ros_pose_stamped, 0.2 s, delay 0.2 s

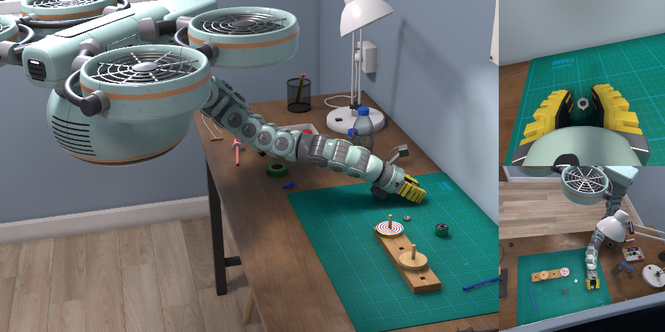R 464 -550 771, 56 -63 -54, -74 -67 1, 30. Camera -1151 -1167 1694, 73 52 -44, 56 -83 -5
pose: {position: {x: 0.4636, y: -0.5497, z: 0.7714}, orientation: {x: 0.803, y: -0.353, z: 0.438, w: 0.198}}
gripper: {position: 0.0296}

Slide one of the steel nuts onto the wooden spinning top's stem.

pose: {position: {x: 0.4636, y: -0.5499, z: 0.7672}, orientation: {x: 0.802, y: -0.353, z: 0.439, w: 0.198}}
gripper: {position: 0.0127}
